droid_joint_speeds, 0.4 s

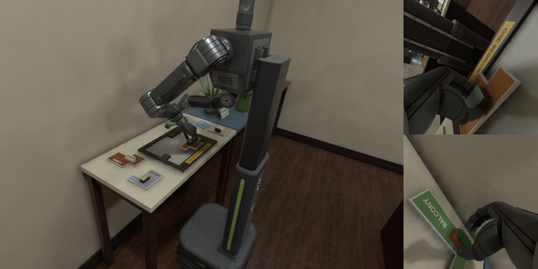R joints 9 -2 -4 70 -32 -41 13, 543 -229 43, 9 -37 -92, 100 2 9, 34, tips 13 16 105, 20 63 106, 5 62 105, -9 34 55, -18 33 50. L joints 42 22 -95 85 91 -68 -130, 258 11 58, -2 -32 -95, 100 0 -3, 19, tips 12 -22 104, 20 -53 106, 5 -53 105, -8 -36 47, -18 -35 43. Torso joints 922. Base. Camera -329 949 712, 43 -77 -48, -85 -52 8

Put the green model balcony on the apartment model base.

[0.04, 0.12, -0.19, -0.11, 0.00, 0.00, 0.25, 0.76, 0.000, 0.013, 0.000, 0.000, -0.019, 0.000, 0.000, -0.015, 0.000, 0.000, 0.000, 0.000, 0.000, 0.000, 0.000, -0.04, -0.06, -0.01, -0.14, 0.01, 0.02, -0.09, 0.95, 0.000, 0.000, 0.000, 0.000, 0.000, 0.000, 0.000, 0.000, 0.000, 0.000, 0.000, 0.000, 0.000, 0.000, 0.000, -0.001, 0.000, 0.000, 0.000]
